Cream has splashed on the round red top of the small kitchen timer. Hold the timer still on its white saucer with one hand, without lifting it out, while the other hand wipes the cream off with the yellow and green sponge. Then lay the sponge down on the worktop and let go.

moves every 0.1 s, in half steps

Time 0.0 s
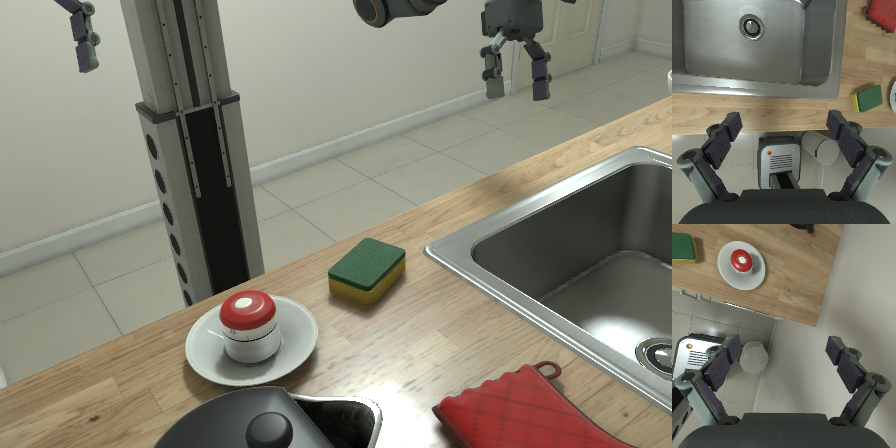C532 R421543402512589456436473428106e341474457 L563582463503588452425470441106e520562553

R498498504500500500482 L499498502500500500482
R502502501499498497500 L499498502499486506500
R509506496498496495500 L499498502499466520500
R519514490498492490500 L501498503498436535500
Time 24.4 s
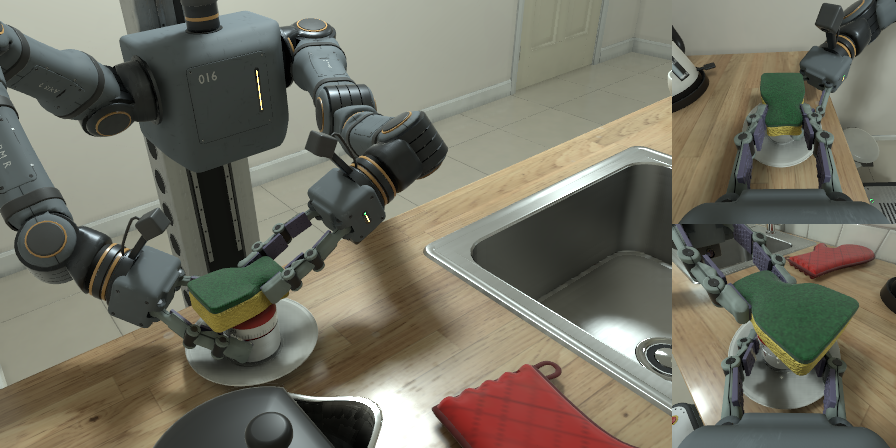C532 R468612380590540484482500402061e379543446 L475598386423539449445502584042e500595493

L508502536490512502500
L523500516496498507500
L530500500503484511500
L530500482511476510500
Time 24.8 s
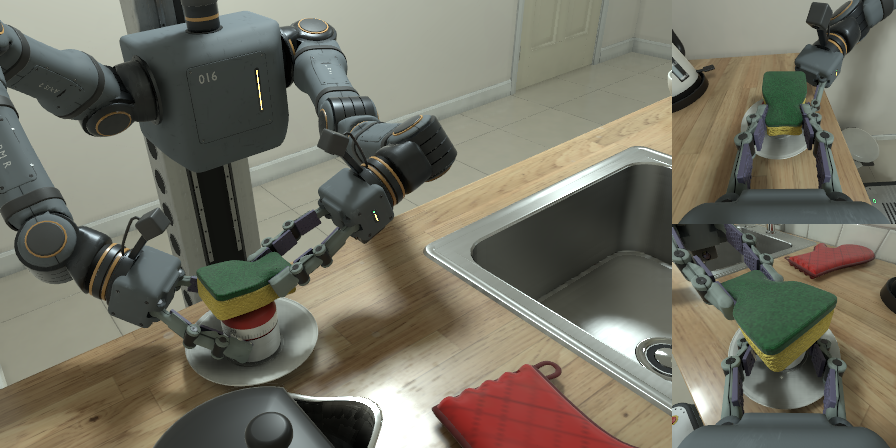C532 R468612380590540484482500402061e379543446 L478599388422535448445502583042e501600494

L524498472513472509500
L507498470512478502500
L492498476510486498500
L475496492502502492500
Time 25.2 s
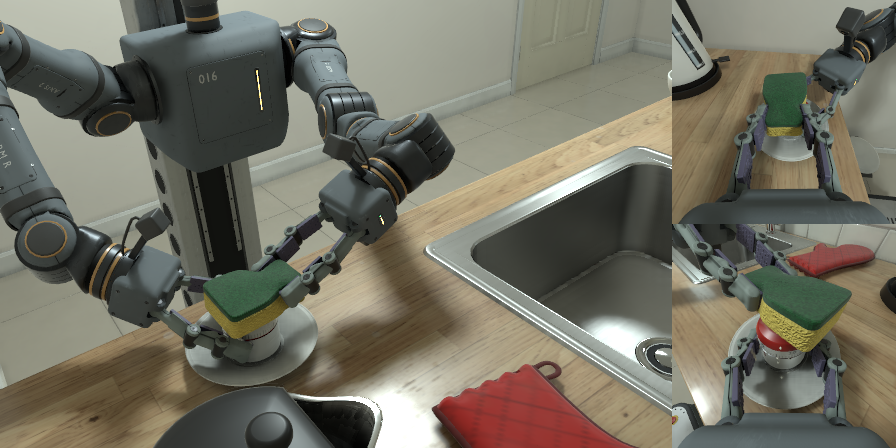C532 R468612380590540484482500402061e379543446 L479599383428537442436495577042e500598493

L466498509497516489500
L467500528490526488500
L476500542487530491500
L493502544488524496500
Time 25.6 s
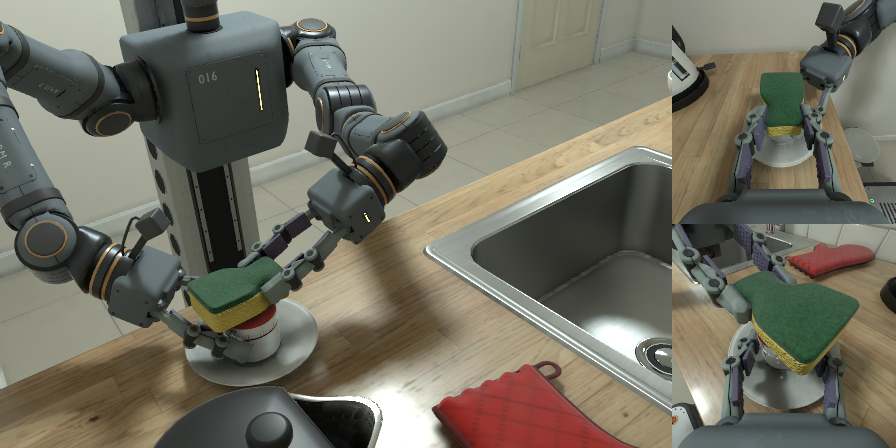C532 R468612380590540484482500402061e379543446 L475598386423539449445502584042e500595493

L508502536492514503500
L523500516498498508500
L530500498503484511500
L530498482509474509500
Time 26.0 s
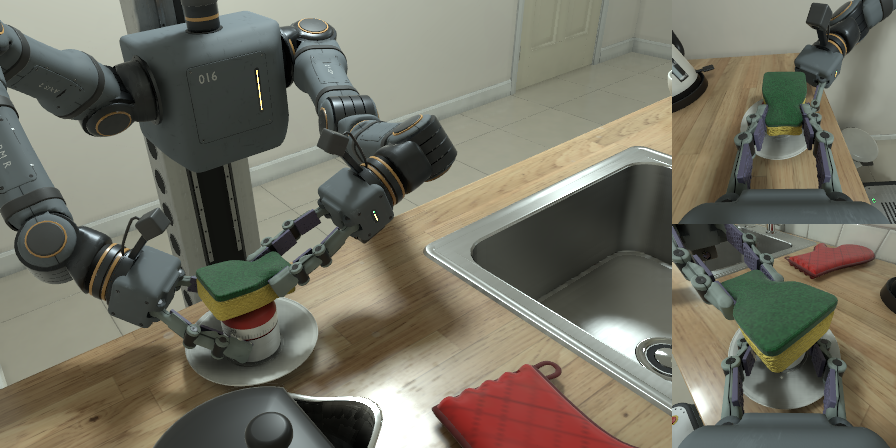C532 R468612380590540484482500402061e379543446 L478599388422535448445501583042e501600494

L524500472512472508500
L509498471512478504500
L492498476510488498500
L477496492504502493500
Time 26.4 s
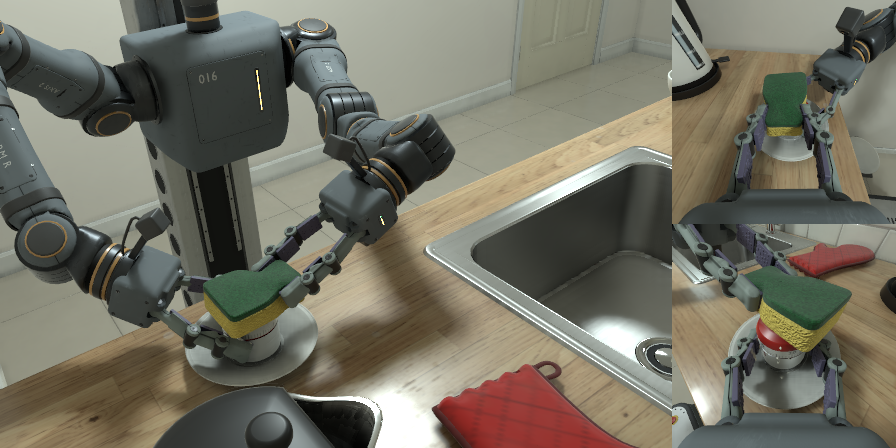C532 R468612380590540484482500402061e379543446 L479599383427537442436496577042e500598493

L466498509497516489500
L466500530490526488500
L474500541487530491500
L485502537489524494500
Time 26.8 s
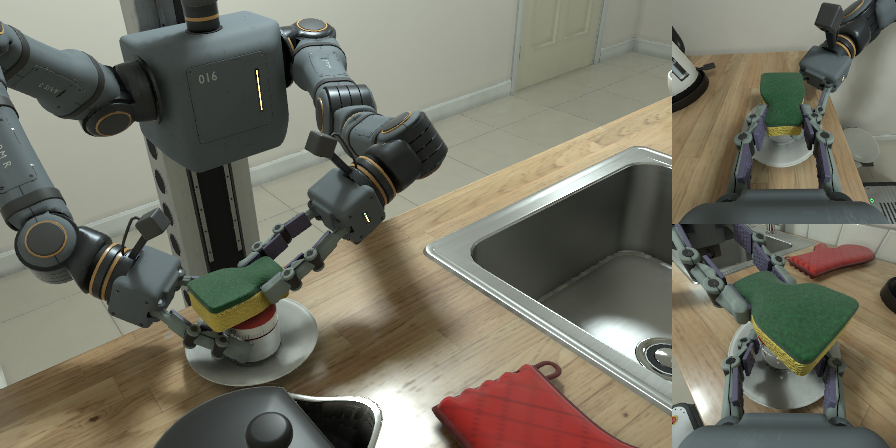C532 R468612380590540484482500402061e379543446 L475598386423539449446502584042e500595493

L492502528
hold
hold
hold
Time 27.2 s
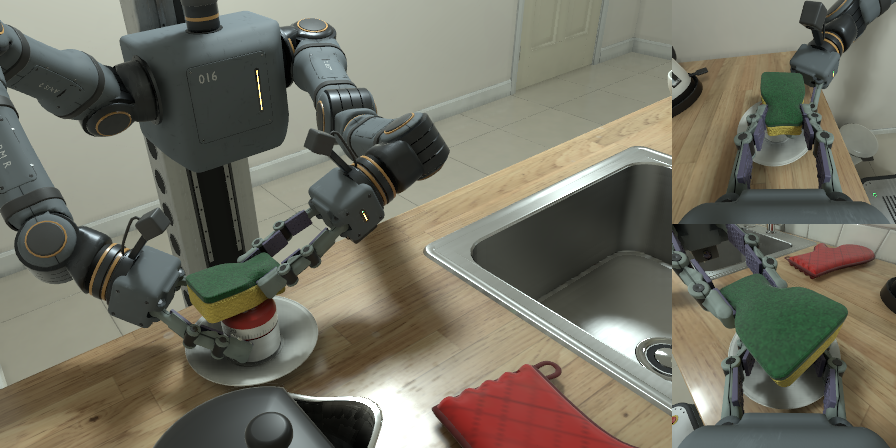C532 R468612380590540484482500402061e379543446 L474599388421538451449505586042e500596493

hold
L508500511499500502500
L518500514498498504500
L528500508501490507500
